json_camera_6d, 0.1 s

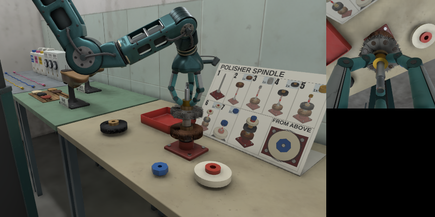R 77 -27 761, 2 95 31, -34 29 -89, 27, tips 0 -22 152, 19 11 152, -19 11 152. Base. Camera 389, -1 -95 -31
{"arm": {"position": [0.077, -0.027, 0.761], "rotation": [0.941, 0.088, -0.326, -0.337, 0.295, -0.894], "gripper": 0.027, "thumb": [0.000, -0.022, 0.152], "index": [0.019, 0.011, 0.152], "middle": [-0.019, 0.011, 0.152]}, "base": [0.000, 0.000, 0.000]}

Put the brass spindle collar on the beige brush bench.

{"arm": {"position": [0.077, -0.031, 0.760], "rotation": [0.941, 0.087, -0.326, -0.337, 0.294, -0.894], "gripper": 0.011, "thumb": [0.000, -0.006, 0.144], "index": [0.000, -0.001, 0.141], "middle": [0.001, 0.000, 0.140]}, "base": [0.000, 0.000, 0.000]}
